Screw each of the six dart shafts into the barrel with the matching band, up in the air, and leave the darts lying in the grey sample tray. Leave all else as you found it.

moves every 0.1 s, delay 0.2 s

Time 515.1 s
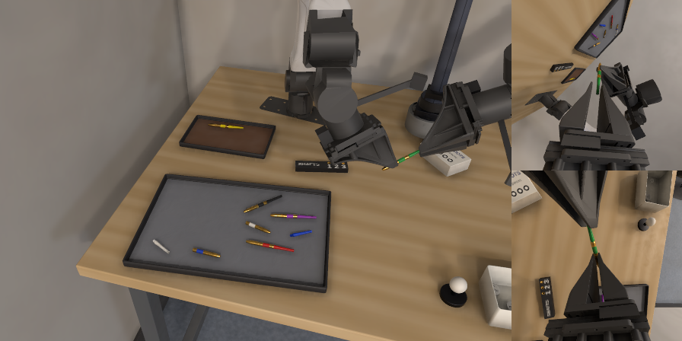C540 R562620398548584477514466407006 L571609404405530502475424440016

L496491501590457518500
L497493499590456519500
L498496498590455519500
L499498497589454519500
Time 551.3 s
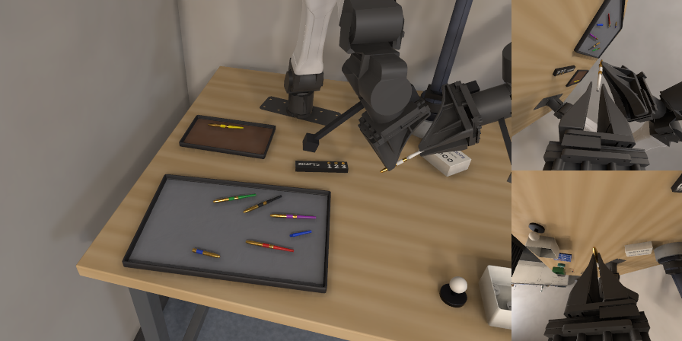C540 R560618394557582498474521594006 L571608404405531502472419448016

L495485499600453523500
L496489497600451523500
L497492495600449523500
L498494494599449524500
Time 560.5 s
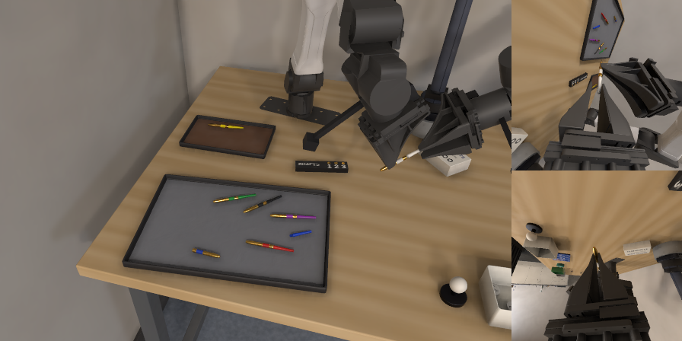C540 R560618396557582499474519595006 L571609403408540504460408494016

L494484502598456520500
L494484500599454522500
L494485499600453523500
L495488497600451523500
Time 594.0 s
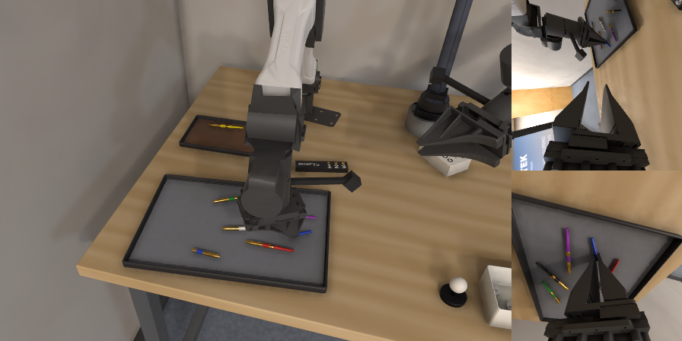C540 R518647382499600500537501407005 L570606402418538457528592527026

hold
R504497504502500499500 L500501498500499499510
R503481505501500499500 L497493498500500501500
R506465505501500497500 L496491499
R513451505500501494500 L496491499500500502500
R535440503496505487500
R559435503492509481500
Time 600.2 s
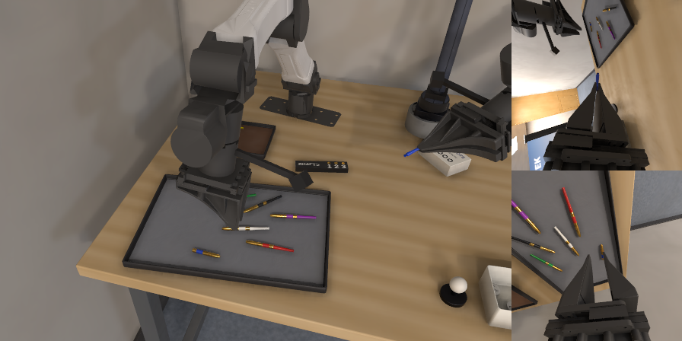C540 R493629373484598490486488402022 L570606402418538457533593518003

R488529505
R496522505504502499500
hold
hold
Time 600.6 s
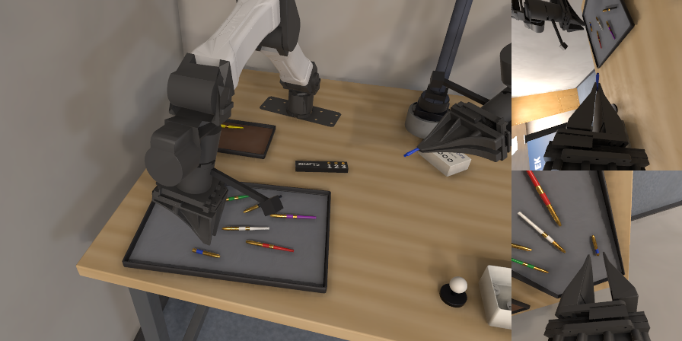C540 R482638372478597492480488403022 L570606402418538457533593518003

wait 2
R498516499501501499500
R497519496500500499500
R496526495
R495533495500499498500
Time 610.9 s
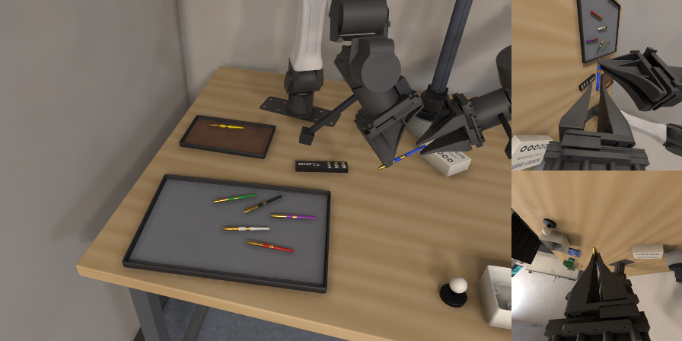C540 R559618395558579481484535592006 L570607404410544505459413526016

L494487503594460516500
L494486503597458517500
L494485501598456519500
L494485500599454520500
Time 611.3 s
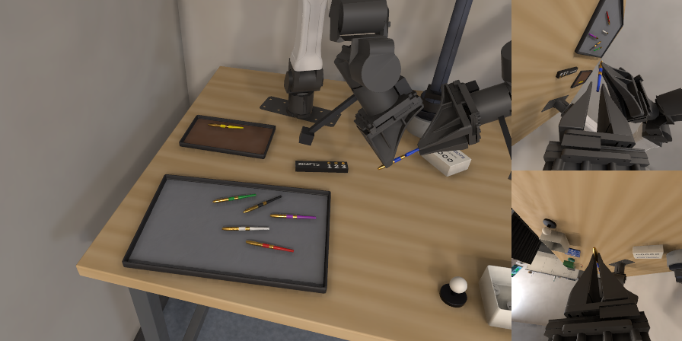C540 R559617395559579481484535592005 L570607404406535505466412466016

L494485499599452522500
L495489497599450522500
L496493496599449522500
L497495494599449523500
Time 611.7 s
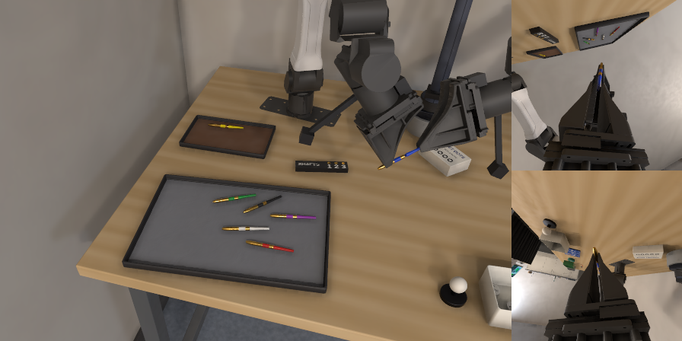C540 R559617395559579481484535592005 L570607405403524491502471404016

L497495493598449524500
L498497492597450524500
L500501492596452524500
L501502492595454524500
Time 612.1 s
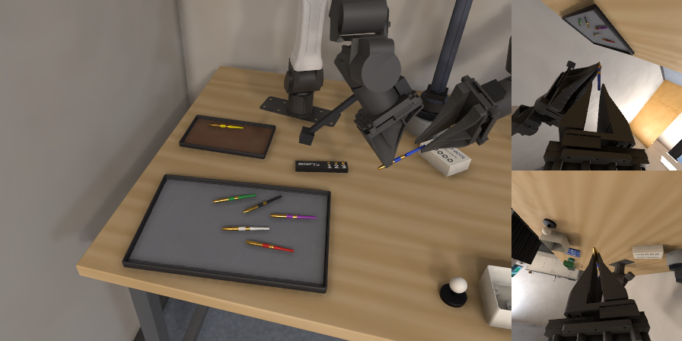C540 R559617395559579481484535592005 L570605404406523473534539414016

L501502492591456524500
L501502495574466519500
L501502498555476513484
L500502499
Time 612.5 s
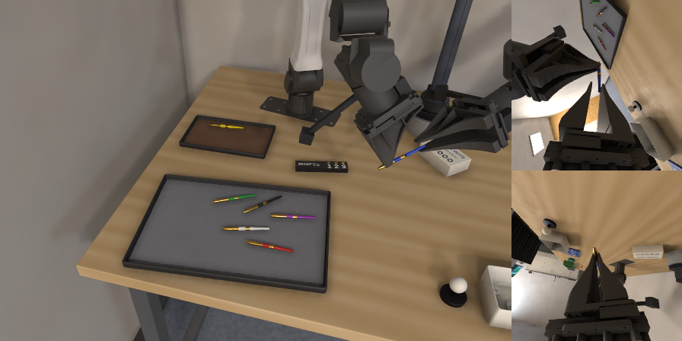C540 R559617395559579481484535592005 L569605404415533460540591491016

L499498499517493505500
L498495498490503499500
L496493497463513493500
L496492498441524487500
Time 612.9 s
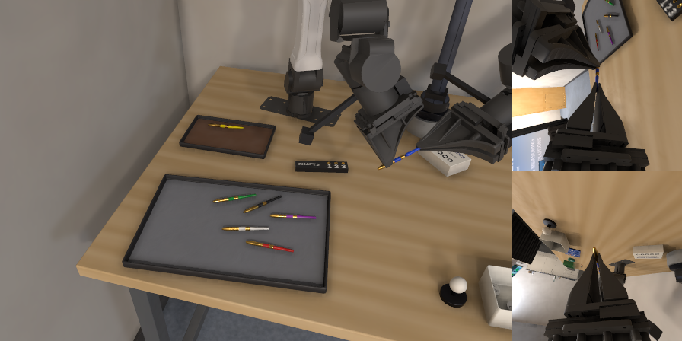C540 R559617395559579481484535592005 L570606404418541461528589536003

L496491500424532483500
L496491501414537481500
L496491502408541480500
L496491502404544481500
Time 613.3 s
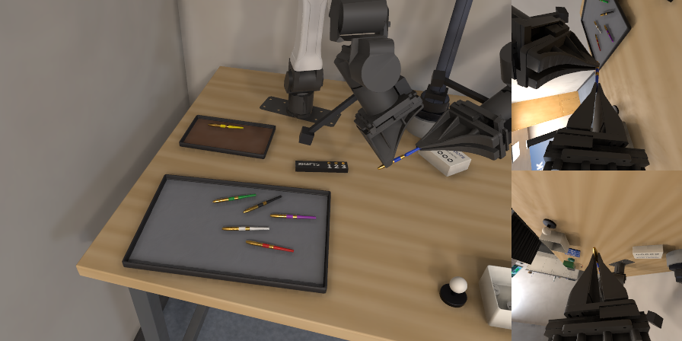C540 R559617395559579481484535592005 L570606403416537459537593507003

L496491502402546481500
L496491503400548482500
L497493504400549483500
L497496504400551484500
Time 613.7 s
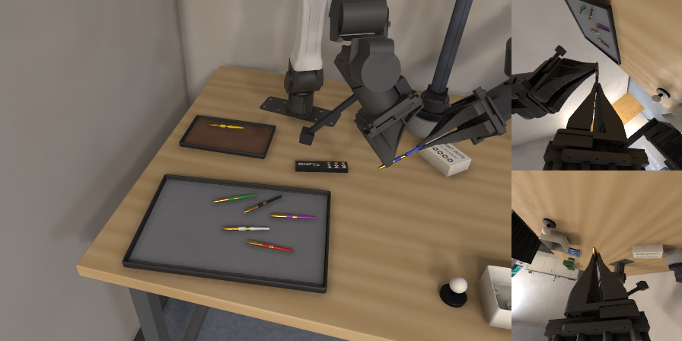C540 R559617395559579481484535592005 L570606404410527465543570443003

L498500504400552484500
L499501505401552485500
L498502505401551485500
L498502506402550486500
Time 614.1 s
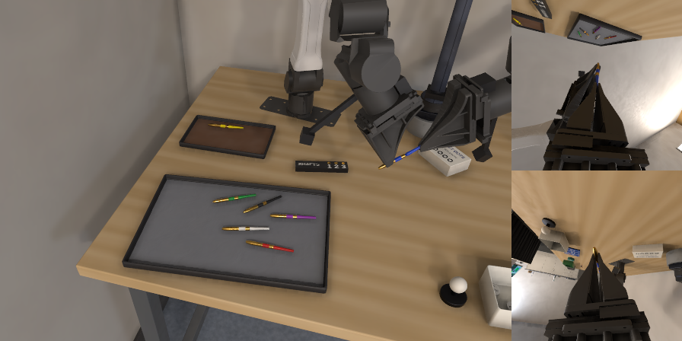C540 R559617395559578481484535592005 L570606404404522484514490401003

L499503505402549487500
L499503503402546487500
L500503501406543487500
L500503500423534488500
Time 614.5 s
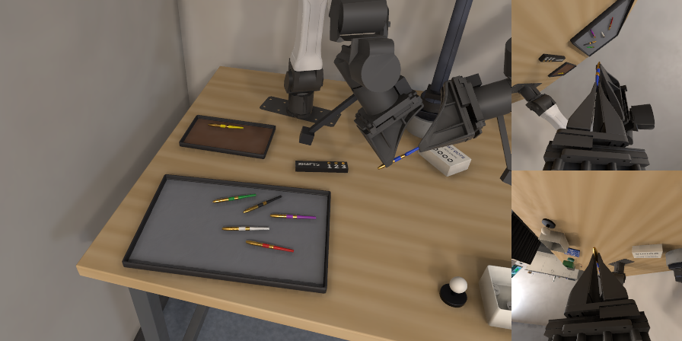C540 R559618395559579481484534592005 L570606404404529501476424439003

L501502499444524491500
hold
hold
L498499502511497501513
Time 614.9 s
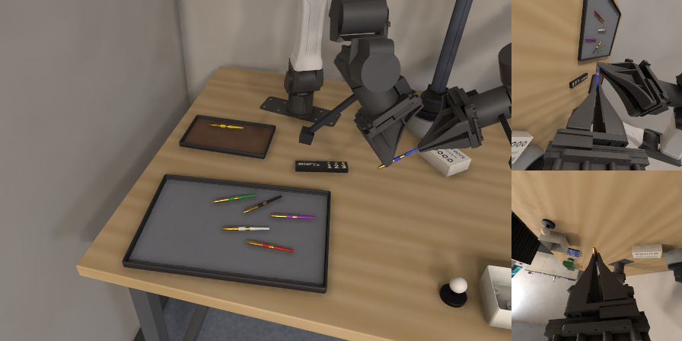C540 R559618396559579481484534593005 L570607404408540505461408504003

L497496505538488506500
L496494505562478509500
L496492505579470512500
L495489504588464514500
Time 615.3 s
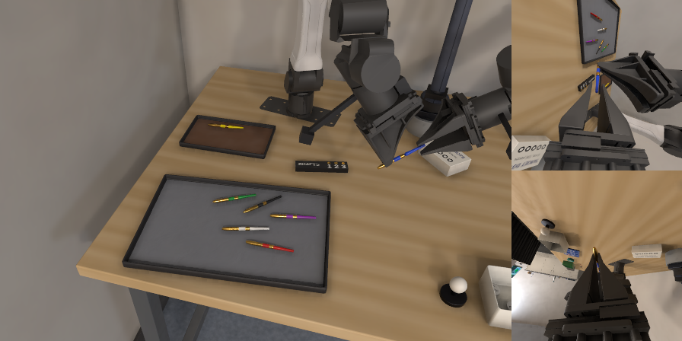C540 R559618396559579482483534593005 L570607403410543504459411521016

L495488504594461516500
L495487504597458517500
L495486502599455518500
L495486501599454520500
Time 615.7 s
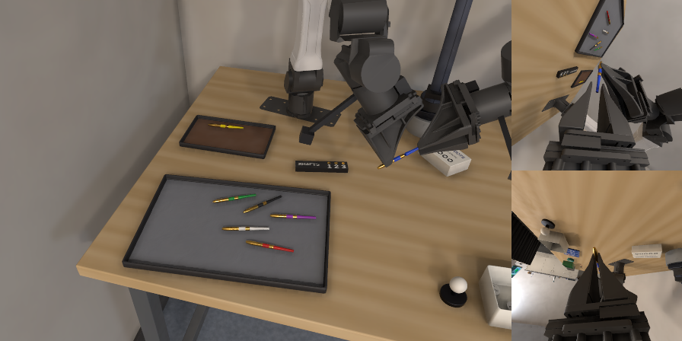C540 R559618396559579482483534593005 L570607404406535505466412466016

L495487499600452521500
L496490497599450521500
L497494496599449521500
L498496494599449522500
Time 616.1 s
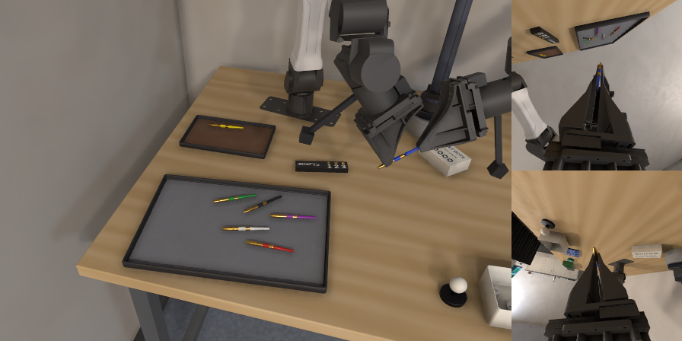C540 R559618396559579482483534593005 L570606405403524491501471404016

L498496493598449523500
L499498492597450524500
L500501492596451524500
L501502491596453524500
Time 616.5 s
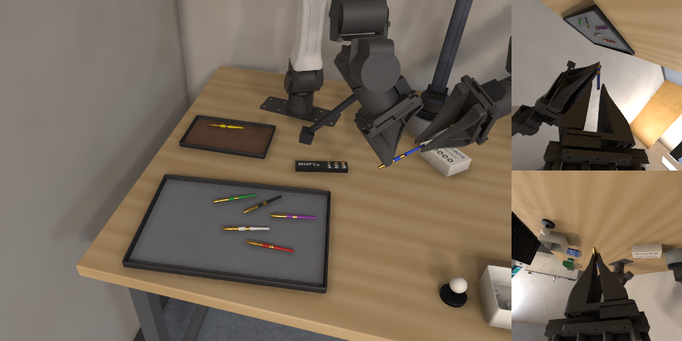C540 R559618396559579482483534593005 L570605405407523471537547420016

L502502492592456523500
L502503495575466518500
L501503498555476513484
L501502499536485508500
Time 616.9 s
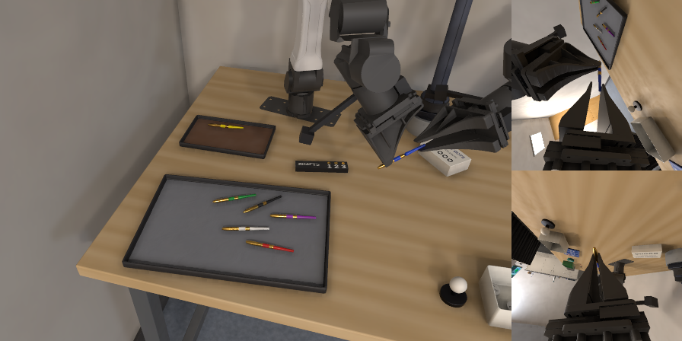C540 R559618396559579482483534593005 L569605404414533460540591491016

L499498499517493505500
L498495498490503499500
L497492497464513493500
L496491499441524488500
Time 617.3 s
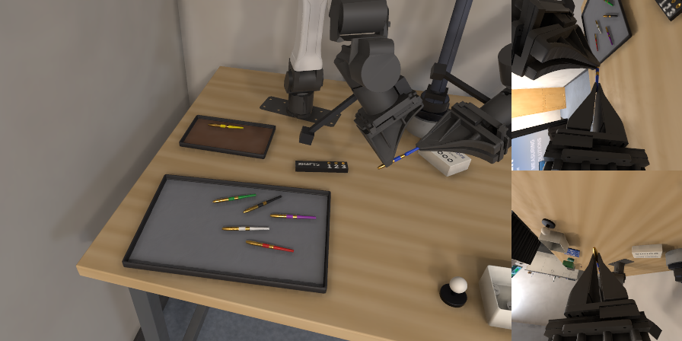C540 R559618396559579481484534592005 L570606404418542461528589536003

L496491501425532484500
L496491501414538482500
L497491502408541481500
L497491502404544481500
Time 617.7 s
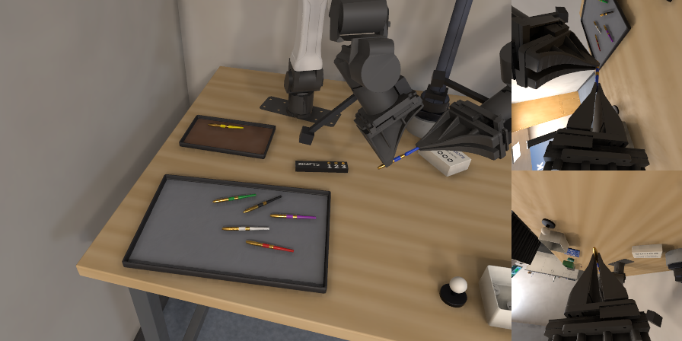C540 R559618396559579481484534592005 L570606404416537460537593507003

L497491503402546481500
L497492503401548482500
L497494503400549483500
L498497504400551484500
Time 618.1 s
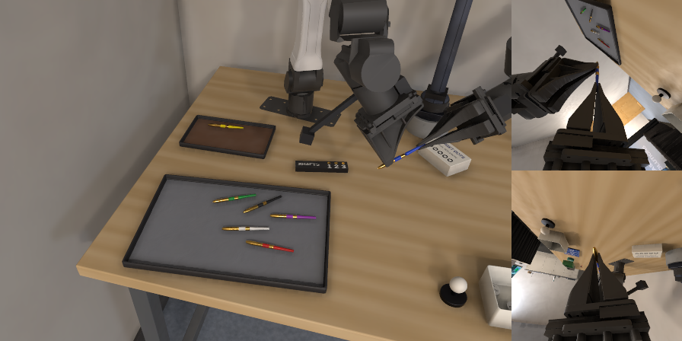C540 R559617396559578481484534592005 L570606404410527465543570443003

L499501504400552484500
L499502504401552485500
L499503505401551486500
L499503505402550486500
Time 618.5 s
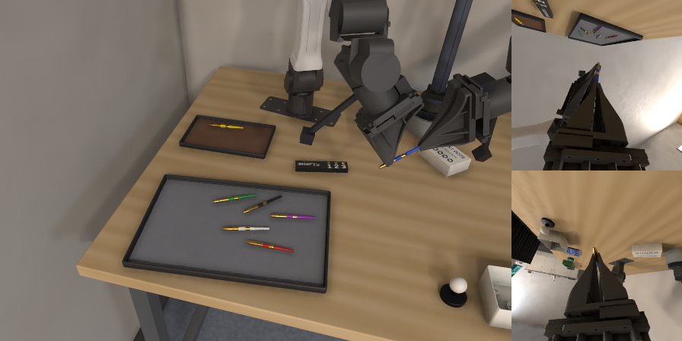C540 R559617396560578482484534592005 L570606404404522485513491401003

L500503504402548487500
L500503502402546487500
L501503500406542487500
L501502499423533489500
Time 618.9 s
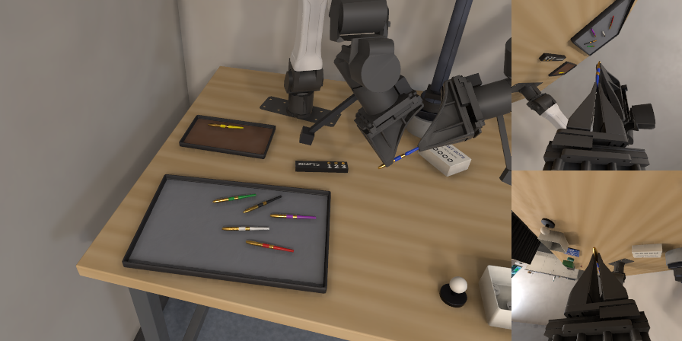C540 R559617396559578481484534592005 L570606404404529502476424439003

L501502498444523491500
hold
L501501499
hold
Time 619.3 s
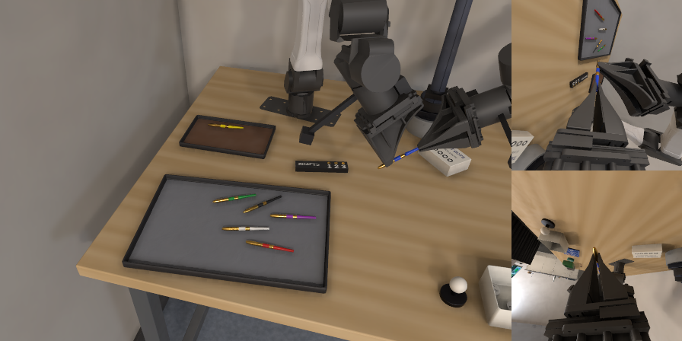C540 R559618396559579481484534593005 L570607404408540506460408504003

hold
L498498502519494502513
L497495505542486506500
L496494505564477509500
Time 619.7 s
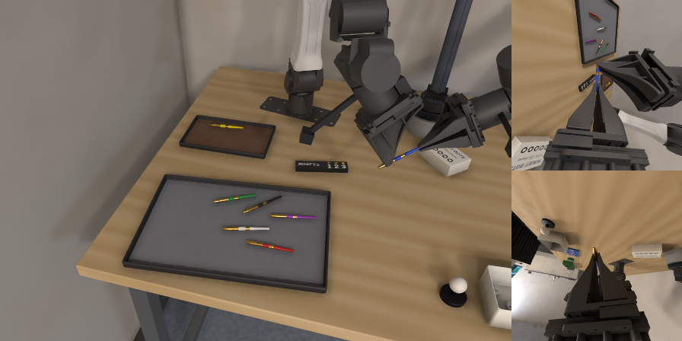C540 R559617396559578482484534593005 L570607404410543504459413527003

L496491505580469512500
L495488504589464514500
L495487504594460516500
L495486504597458517500
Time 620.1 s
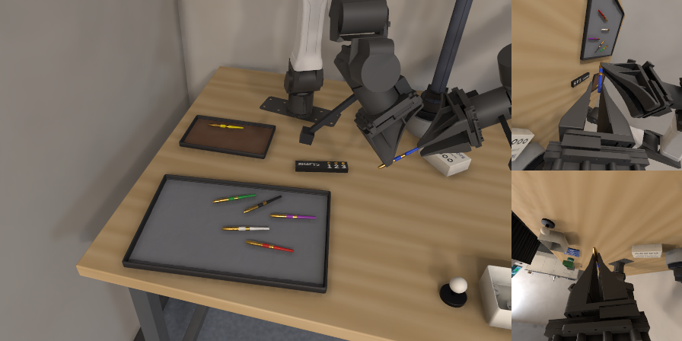C540 R559617396559578482484534593005 L570608404408540506460409494016

L495485502598455518500
L495484500599453520500
L495485499600451521500
L496488497600449521500
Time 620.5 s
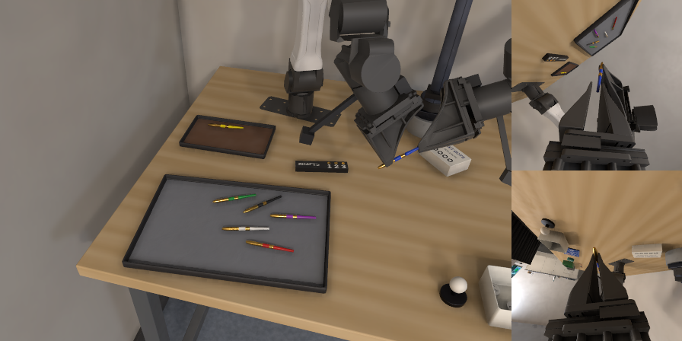C540 R559617396559578482484534593005 L570607405404529501478431431016

L497492496599448521500
L497493494599448522500
L498494493597449524500
L499496492596450524500
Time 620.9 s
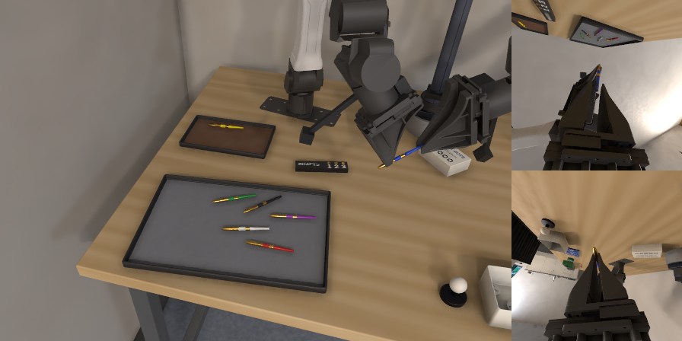C540 R559617396559578482484534593005 L570607405405523481522510403016

L500498492595451525500
L501500492595453524500
L502501493591456523500
L502502495575465518500
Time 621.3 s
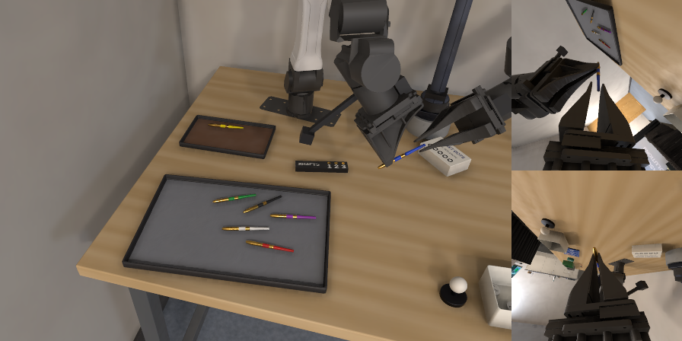C540 R559617396559578482484534593005 L569605404411528464543576452016

L502502498555476513484
L501501499
L500499499517492504500
L499496498490503499500
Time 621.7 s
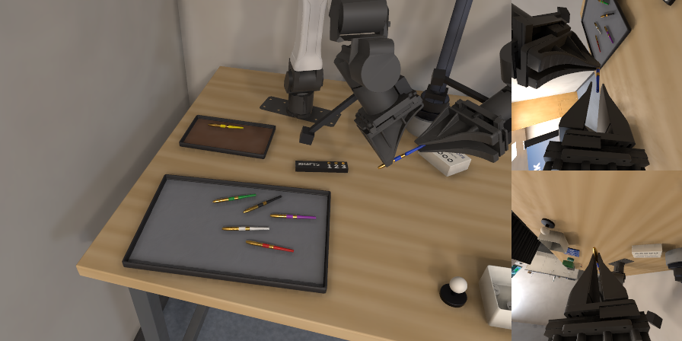C540 R559617396559578482483534593005 L570606404417539461532592524014

L498493498463513493500
L497492499441524488500
L497492501424532484500
L497492501414538482500
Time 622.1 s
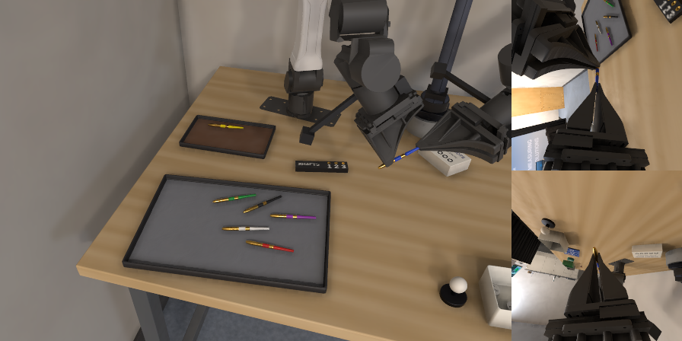C540 R559617396559578481484534592005 L570606404418541461529590533003

L497492502408541481500
L497492502404544481500
L497492503402546482500
L497493503401548483500
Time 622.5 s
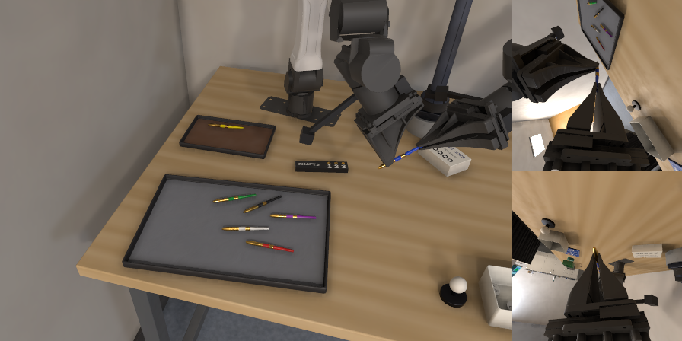C540 R559617396559578481484534592005 L570606404413531462543585471003

L497494504400550484500
L498498504400551484500
L499501505400552484500
L499502505401552485500
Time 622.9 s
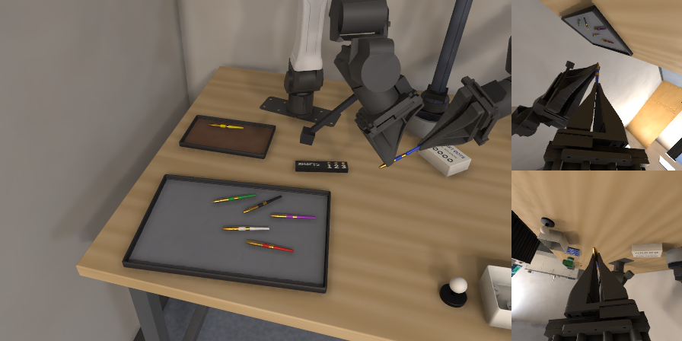C540 R560617396560578482484534592005 L570606404406522475531530410003

L500503505401551486500
L500503505402550486500
L500504504402549487500
L501504503402547487500
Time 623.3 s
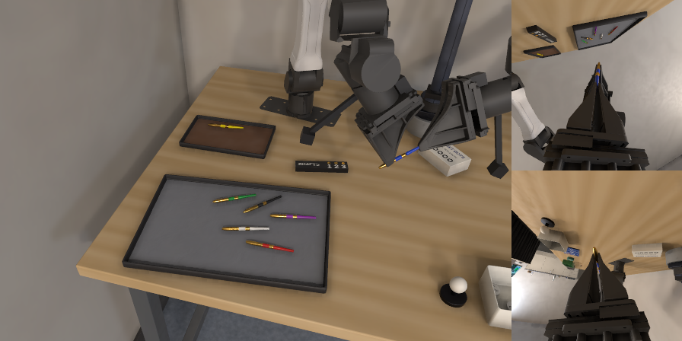C540 R560617396560578482484534592006 L570606404403523492498462407003

L501504501405543487500
L501503501423534489500
L501502500444524491500
L501502500
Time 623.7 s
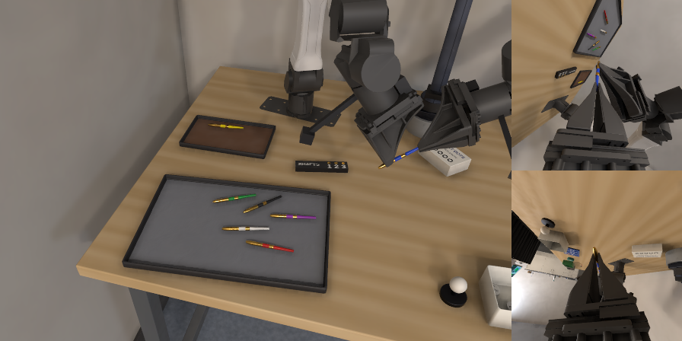C540 R559617396559578481484534592006 L570607404406534505467412467003

hold
hold
L499499502516495501513
L497496504541486506500
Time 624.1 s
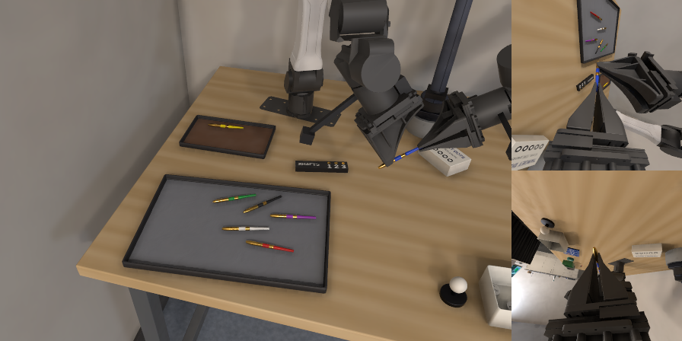C540 R559617396559578482483534593006 L570607404410543505459412524003

L496495504564477509500
L495492504580469512500
L495489504589464514500
L495488504594461515500
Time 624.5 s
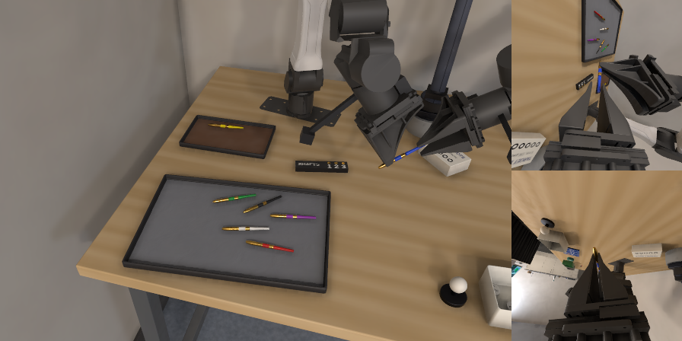C540 R559617396559578482483534593006 L570608404409542505458410510016

L495488504597458517500
L495487502598455518500
L495486500599453519500
L495487498599451520500
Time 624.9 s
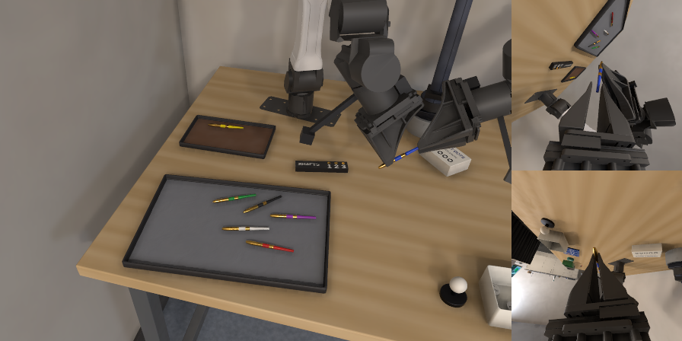C540 R559617396559578482483534593006 L570607404405531503474425439016

L496491497599450521500
L497494496599449521500
L498495494598448522500
L498496493598449524500
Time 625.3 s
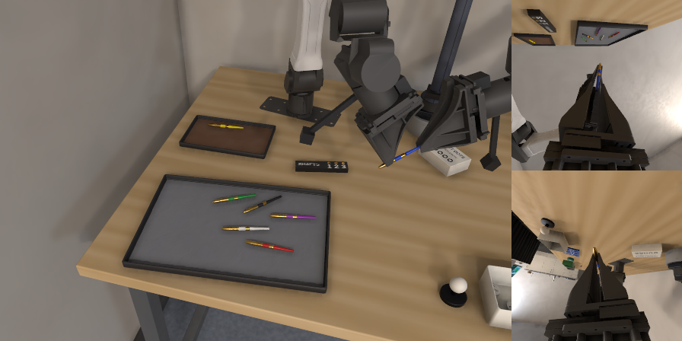C540 R559617396559578482483534593006 L570606405404523486512490401016

L499498492597450524500
L500500492596451524500
L501502492596453524500
L502504493592456523500
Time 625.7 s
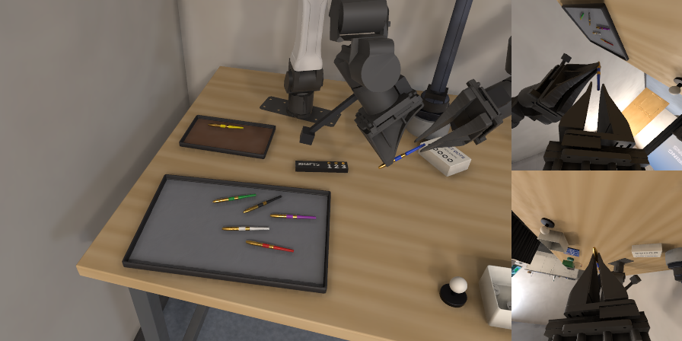C540 R559617396559578482483534593006 L569605404409525467541563435016

L502503495575465518500
L501503498555476513484
hold
L500499499517493504500
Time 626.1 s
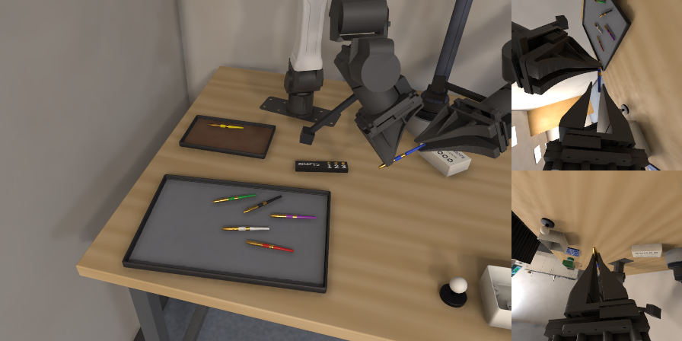C540 R559617396559578482483534593006 L569605404416536460536593510016

L498496498490503499500
L497493498464514493500
L496492500441524488500
L496491501424532484500
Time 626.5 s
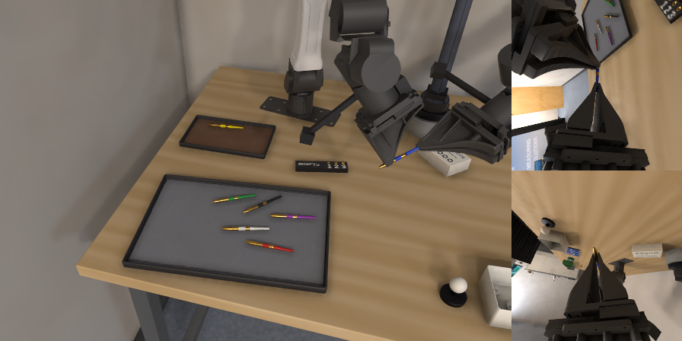C540 R559617396559578481484535592006 L570606404418542461528589537003

L496491502414538481500
L497491503408541481500
L497492503405544481500
L497492503402546481500
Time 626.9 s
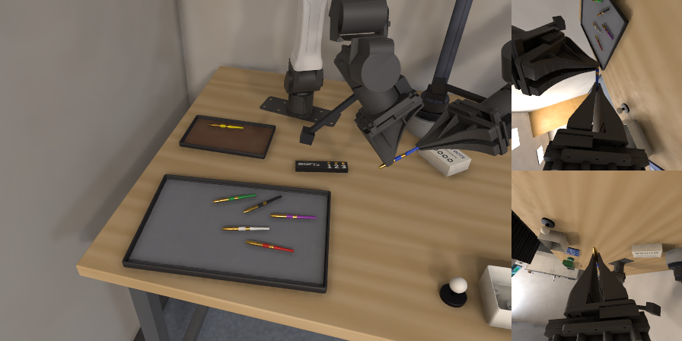C540 R559617396559578481484534592006 L570606404415534460541591489003

L497493503401548482500
L498495503400550483500
L499499504399551483500
L500502504400552483500
